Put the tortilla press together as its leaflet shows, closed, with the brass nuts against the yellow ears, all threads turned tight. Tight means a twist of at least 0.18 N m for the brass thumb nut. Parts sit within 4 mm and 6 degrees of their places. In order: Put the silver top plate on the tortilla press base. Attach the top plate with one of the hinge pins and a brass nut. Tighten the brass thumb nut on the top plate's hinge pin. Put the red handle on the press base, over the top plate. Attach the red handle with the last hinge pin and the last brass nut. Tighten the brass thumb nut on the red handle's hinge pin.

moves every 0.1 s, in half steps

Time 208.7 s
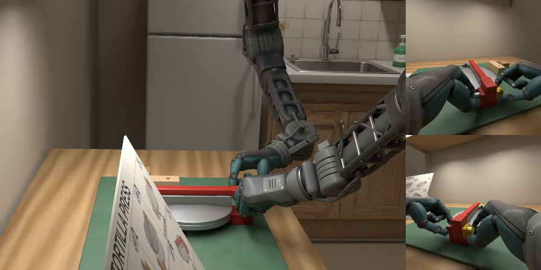C515 R525614554480569431406466494009t514529624i515562625m507544564r490542557e543546666 L527614536477577559597523508005t517468624i517440626m507456564r490458557e586519451

R496496501503500475500i505474489m500501498r500501499 L501500502498500527500
hold
R498498501500500497500t507531488i505475490r500501499
Rt506525491i503481493 L498498501
Rt506522492i503484494
Rt506525491i503481493
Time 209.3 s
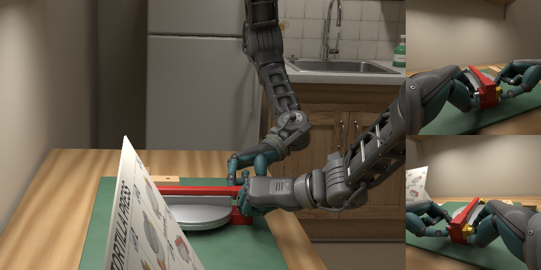C515 R525614554488572431403477493010t514529624i515563625m507545562r490543556e543545669 L527614536469575559594533508005t517468623i517440626m507455563r490457556e587521452

Rt506528489i504478491
Rt506531488i504475490
R497500500499500493500t507532487i505474489 L500500500499500508500
R494498499503500478500 L503500500498500524500t500473489i505531485m500500499r500499500
R494496499502500470500i502473488 L503500500499500531500
R496498501502500480500i505475489 L501500502499500521500
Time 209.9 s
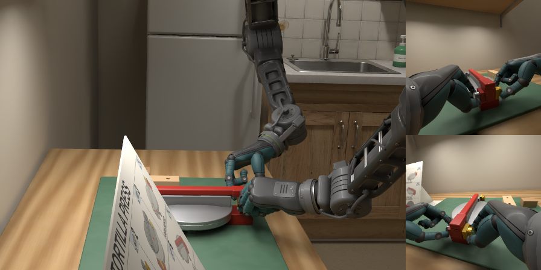C515 R524614554497573432401490493010t514529625i515562625m507545562r490543556e542544671 L527613536459570558589546507005t517467623i515440626m507455563r490457555e586524455

hold
hold
R500500500499500498500
hold
Rt509533486
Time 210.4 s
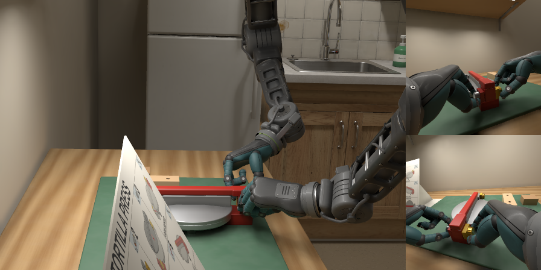C515 R524613554499573432401492493010t513528625i515562624m507545562r490543556e542544671 L527614536457569558587548507005t517467623i515440626m507455562r490457556e586525455

L499498498
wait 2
R497500500501500482500 L502500499499500518500
R496500501503500468500 L503500498497500532500t499474490i506532484e490526520
R496498501503500475500 L503500500500500526500
hold
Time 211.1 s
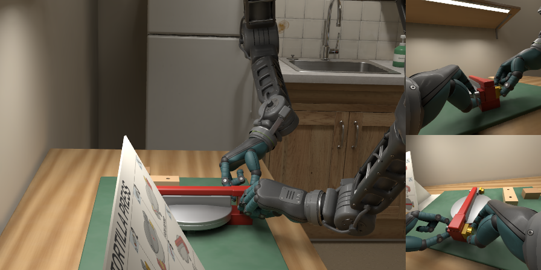C515 R524614554510574433400507493010t514529625i516562624m507545562r490543556e541543672 L527614536447562557579561507005t517468623i516440626m507455562r490457556e585528458

R500498500 L503496500500500503500
hold
hold
R497500500501500482500 L504498499499500518500
R496500498501500466500 L506500498497500532500
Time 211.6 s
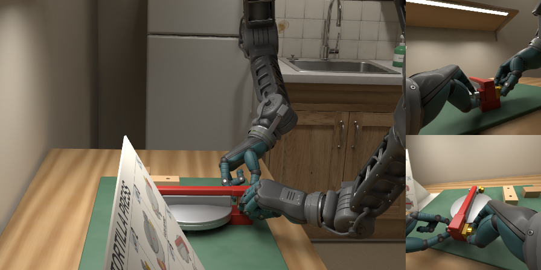C515 R524614554513573433401512494010t513528625i516562624m507545562r490543556e540543673 L527614536444560557576565507005t516468624i516441626m507455562r490457556e585530460

R496498501502498473500 L506500501500500526500
Rt510533486i503477491 L507498499500500510500
Lt501473488i505528485
hold
L506496498
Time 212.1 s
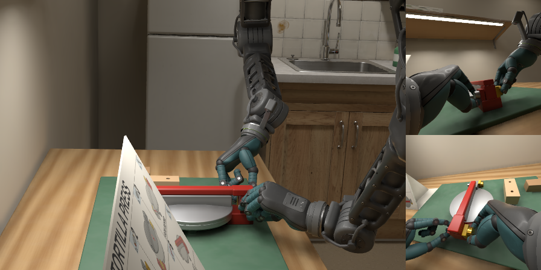C515 R524613554522572434403523493010t512528625i516561624m507545562r490543556e537543673 L526614536437553557568573506004t515467623i516443625m507455562r490457556e584533463

R500500500500500497500 L506496498500502503500
R497500500502500486500t512534486 L508498497499500511500
R497500500502500476500 L509498498499500521500
R496500501501500482500 L507498499498500517500
hold
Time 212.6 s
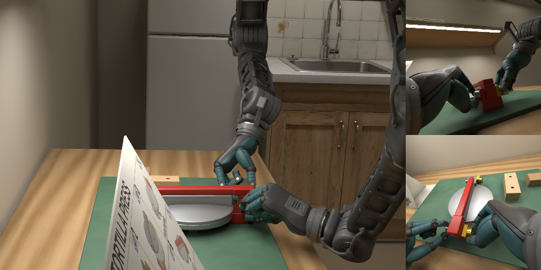C515 R524613555529570434406533493011t513527625i516561624m507545562r490543556e534543674 L526614537431547556559580506002t513467623i517445624m507455562r490457556e584536466

R499498498
L509498498500502500500
Lt504474490i505525487
hold
Rt510526491i502483494 Lt503480493i504520491
R499500498t503509498i500494498e487500500 L503498498t501493498i501507498
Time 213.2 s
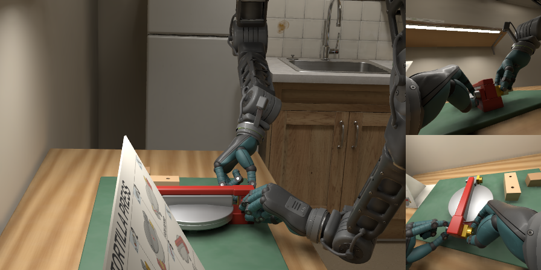C515 R524613554529570434406533493011t513527625i516561624m507545562r490543556e534543674 L526614537432546556559581506002t513467623i516444624m507455562r490457556e583536466

R500500500t500499500i500501500 L500498497t500501500i500499500
Rt500497500i500503500 Lt500502499i500497500
Rt501496499i500505500 Lt500503499i500495500
Rt502490499i500513501m500499505r500498504 Lt501512500i499482500m500501505r500502504
Rt502493499i499511501m500498507r500499505 Lt502514501i499484501m500501504r500503506
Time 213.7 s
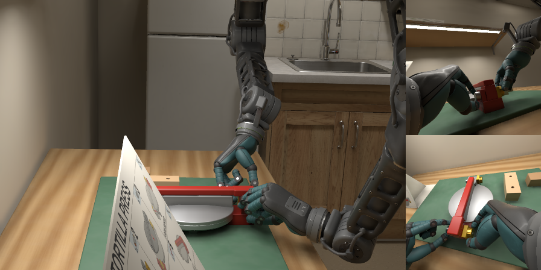C515 R524613554530569434406534493020t513521624i516568624m507545563r490542556e532543674 L526614536432546556559580505013t513474623i516437625m507456563r490457556e583536466

R498498504t502497500i500506501m500498508r500499505 L506498498t502509501m500501507r500502507
R493494508t501501500i499504500m500500506r500499506 L512496493t502502500m499500506r500501506
R491488512i499504500m499501505 L516490488t501498500m499500506r500500504
R492480516t500501500r500499504 L518484484m500500504r500500503
R492468522t500501500m500500502 L518474478m500500502
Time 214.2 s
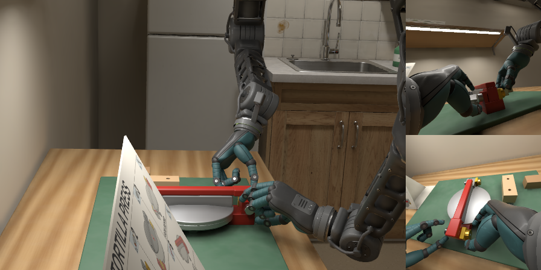C515 R523611557530569434406534493026t515518624i515575625m506544573r490540565e531541677 L529611534432547556559580505025t515481624i515426626m506457573r490459565e585533463

R492456526i500499500 L519462475m500500501e511466466
R492442532 L515446468m500500501e514454456
R492430539 L512432460e520442451
R494422545 L510424457
R497422545 L504424456
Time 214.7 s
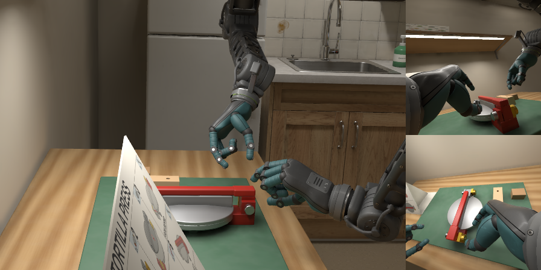C515 R521595566530569434406534493025t515519624i515574625m506543574r490540566e527532688 L533596525432547556560580505025t515481624i515426626m506457574r490459566e591520452

R498438537 L502440463
R498460524e481470525 L500460474
R499480511 L501480489501500502500
hold
hold
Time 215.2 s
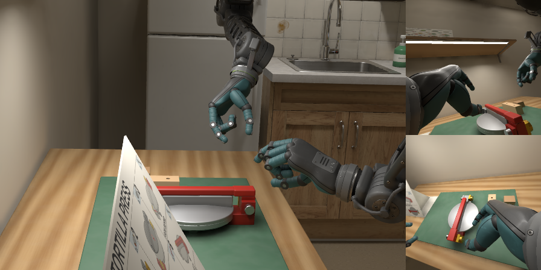C515 R520585572530569434406534493025t515519624i515574625m506543574r490540566e524525694 L534587519432547556559580505025t515481624i515426626m506457574r490459566e594510447

hold
hold
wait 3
L500502500
hold
hold
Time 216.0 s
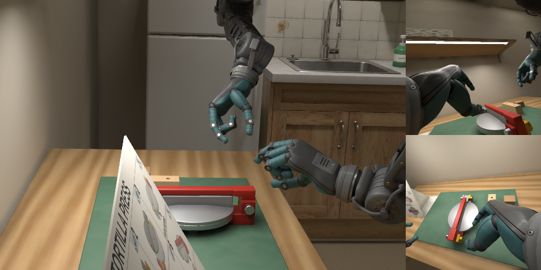C515 R520585572530569434406534493025t515519624i515574625m506543574r490540566e524525694 L534587519432546556559580506025t515481624i515426626m506457574r490459566e594511447

hold
hold
hold
hold
hold
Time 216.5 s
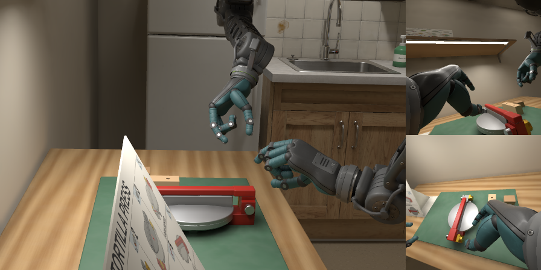C515 R520585572530569434406534493025t515519624i515574625m506543574r490540566e524525694 L534587519432546556559580506025t515481624i515426626m506457574r490459566e594511447

hold
hold
hold
hold
hold
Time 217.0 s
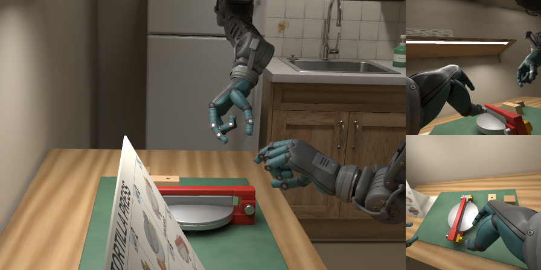C515 R520585572530569434406534493025t515519624i515574625m506543574r490540566e524525694 L534587519432546556559580506025t515481624i515426626m506457574r490459566e594511447

done
